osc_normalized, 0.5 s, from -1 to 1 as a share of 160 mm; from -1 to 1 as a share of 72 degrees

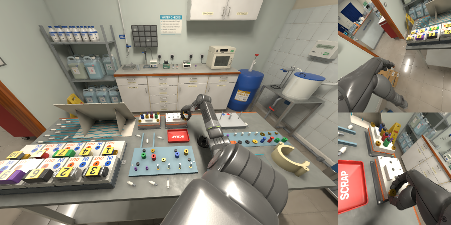R 391 -638 77, 0 0 -100, 100 5 0, 15, tips 13 31 124, 23 62 125, 6 61 124, -10 41 65, -21 39 58. L 259 521 487, 0 0 -100, -100 0 0, 96, tips 15 12 123, 21 -106 124, 4 -106 125, -13 -107 122, -28 -104 102. Base. Head -48 38. Camera 47 -66 640, 53 -59 -61, -75 -67 0

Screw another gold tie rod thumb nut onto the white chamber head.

[-0.002, 0.002, 0.005, -0.001, 0.003, -0.830, 0.99, 0.001, 0.012, -0.004, -0.002, -0.010, -0.004, -0.003, -0.009, -0.003, 0.001, 0.000, -0.028, 0.003, 0.006, -0.015, 0.000, 0.007, -0.003, 0.000, 0.000, 0.000, -1.00, 0.000, 0.000, 0.000, 0.000, 0.000, 0.000, 0.000, 0.000, 0.000, 0.000, 0.000, 0.000, 0.000, 0.000, 0.000, 0.000, 0.000, 0.000, 0.000, 0.000]
